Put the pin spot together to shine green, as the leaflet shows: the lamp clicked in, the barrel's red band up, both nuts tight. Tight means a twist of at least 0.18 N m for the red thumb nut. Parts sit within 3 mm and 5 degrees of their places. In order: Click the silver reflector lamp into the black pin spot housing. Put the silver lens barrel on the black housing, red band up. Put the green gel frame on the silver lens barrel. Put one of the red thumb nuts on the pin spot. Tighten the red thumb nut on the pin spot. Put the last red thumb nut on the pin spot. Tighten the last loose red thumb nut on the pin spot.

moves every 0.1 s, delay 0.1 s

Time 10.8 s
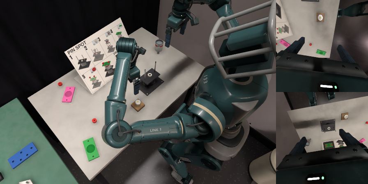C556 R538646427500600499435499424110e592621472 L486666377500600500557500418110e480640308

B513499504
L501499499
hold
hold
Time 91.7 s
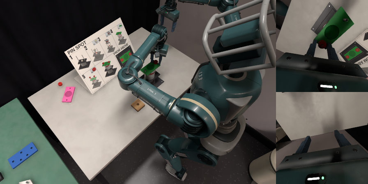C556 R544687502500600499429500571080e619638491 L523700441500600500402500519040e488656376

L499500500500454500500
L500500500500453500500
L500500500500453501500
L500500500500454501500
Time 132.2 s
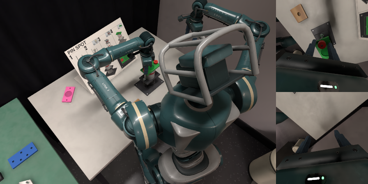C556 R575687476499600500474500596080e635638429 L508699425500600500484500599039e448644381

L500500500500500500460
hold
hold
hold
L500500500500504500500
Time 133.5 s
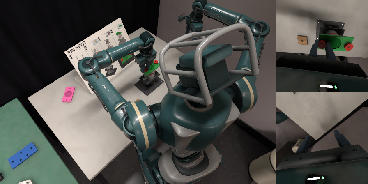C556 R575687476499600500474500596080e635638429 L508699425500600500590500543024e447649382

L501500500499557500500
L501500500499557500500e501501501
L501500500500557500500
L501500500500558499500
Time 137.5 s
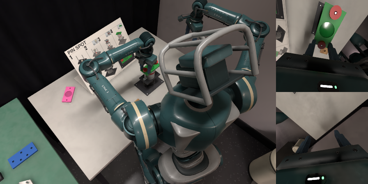C556 R575687476499600500474500596080e635638429 L508700425500600500591500458040e447650382

L500499500500441501500
L500500500500441501500
L500500500501441500500
L500500500501442500500
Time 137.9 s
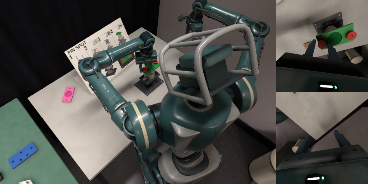C556 R575687476499600500474500596080e635638429 L508699425500600500591500543040e447648381

L500500500500442500500
L500500500500441500500
L500500500500441500500e500492498
L500500499500444500500
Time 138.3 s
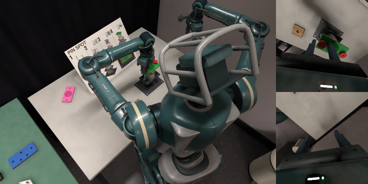C556 R575687476499600500474500596080e635638429 L508699425500600500526500596040e447646381

L500500500500465500500
L500500500
hold
hold
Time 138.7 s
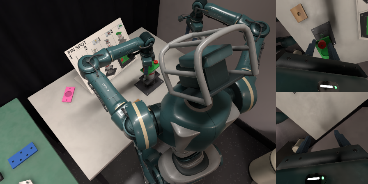C556 R575687476499600500474500596080e635638429 L508699425500600500484500599040e447644381

L500500500500500500460
hold
hold
hold
hold
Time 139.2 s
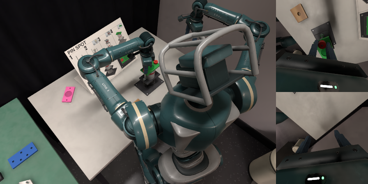C556 R575687476499600500474500596080e635638429 L508699425500600500484500599025e447644381

hold
L500500500500513500500
L500500500500535500500
L500500500499551500500
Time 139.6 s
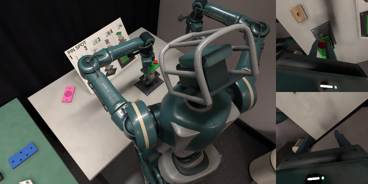C556 R575687476499600500474500596080e635638429 L508699425500600500499500600025e447645381

L500500500499556500500
L500500500500557500500
L500500500500557500500
L500500500500557500500
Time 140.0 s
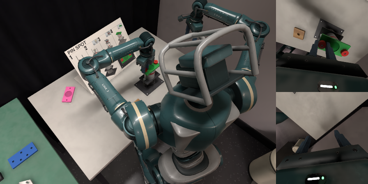C556 R575687476499600500474500596080e635638429 L508699425500600500573500569025e447648381

L500500500499557500500
L501500500499557500500
L501500500500557500500
L501500500500558500500e501501501
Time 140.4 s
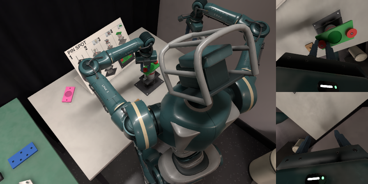C556 R575687476499600500474500596080e635638429 L508700425500600500600500491025e447651382

L501500500500557500500
L501500500500558500500
L501500500500556500500
L501500500499557500500
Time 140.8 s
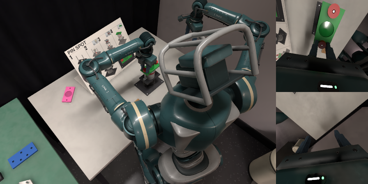C556 R575687476499600500474500596080e635638429 L508700425500600500560500420025e447652382

L501500500499558500500
L501500500499557499500
L501500500499558499500
L501500500499557500500
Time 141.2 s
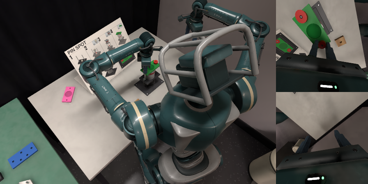C556 R575687476499600500474500596080e635638429 L508700425500600500479500402025e447654382

L501500499499557500500
L501500499499557500500
L501500499499557500500
L500500499499557500500
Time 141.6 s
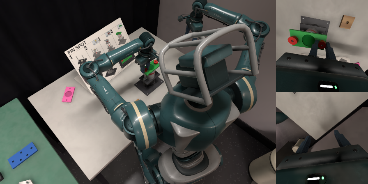C556 R575687476499600500474500596080e635638429 L508700425500600500413500450025e447656383

L500500499499558500500
L500500500499558500500e500499500
L500500500499557500500
L500500500500544500500
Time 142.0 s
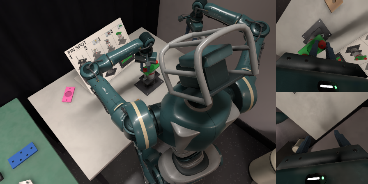C556 R575686476499600500474500596080e635638429 L508700425500600500405500532025e447656383

L500500500500522500500
L500500500500506500500
hold
hold
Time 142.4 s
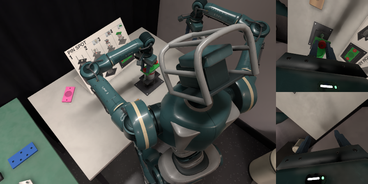C556 R575687476499600500474500596080e635638429 L508700425500600500419500559025e447657383

L500500500500485500515
L500500500500469500500
L500500500500455500500
L500500500500447500500
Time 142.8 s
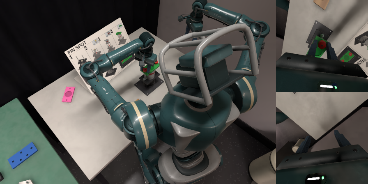C556 R575687476499600500474500596080e635638429 L508700425500600500405500533039e447656383

L500500500500442500500
L500500500500442500500
L500500500501441500500
L500500500501440500500e501494500
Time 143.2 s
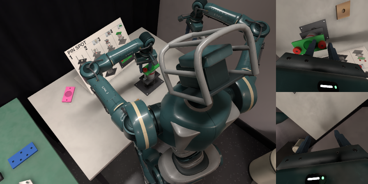C556 R575687476499600500474500596080e635638429 L508700425500600500408500460040e447656383

L500500500500441500500
L500500500500442500500
L500500500500442500500
L500500500500442500500
